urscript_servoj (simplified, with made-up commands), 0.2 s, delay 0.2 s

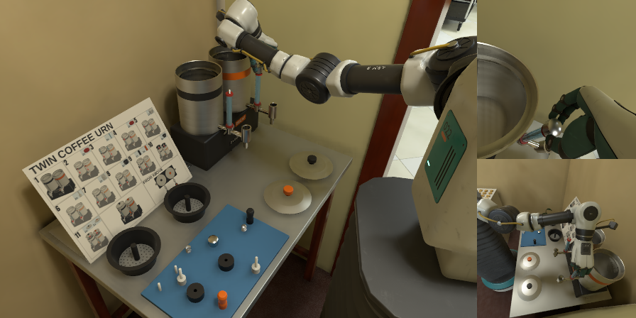R joints 53 39 45 -15 -103 86, 425 -677 309, 0 0 -100, -52 -85 0, 20, tips 13 29 124, 24 64 125, 5 63 125, -10 43 56, -22 42 51. Torso joints 450. Base. Camera 281 431 833, 14 -76 -64, -98 -19 1
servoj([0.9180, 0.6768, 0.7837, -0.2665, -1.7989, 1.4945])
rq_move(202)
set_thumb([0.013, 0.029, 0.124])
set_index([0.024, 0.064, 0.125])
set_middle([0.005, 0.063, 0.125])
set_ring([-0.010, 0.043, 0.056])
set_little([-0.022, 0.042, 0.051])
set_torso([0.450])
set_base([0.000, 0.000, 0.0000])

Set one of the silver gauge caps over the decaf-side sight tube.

servoj([0.9173, 0.6763, 0.7829, -0.2648, -1.7977, 1.4961])
rq_move(176)
set_thumb([0.013, 0.024, 0.124])
set_index([0.024, 0.068, 0.125])
set_middle([0.004, 0.067, 0.125])
set_ring([-0.010, 0.044, 0.056])
set_little([-0.021, 0.042, 0.051])
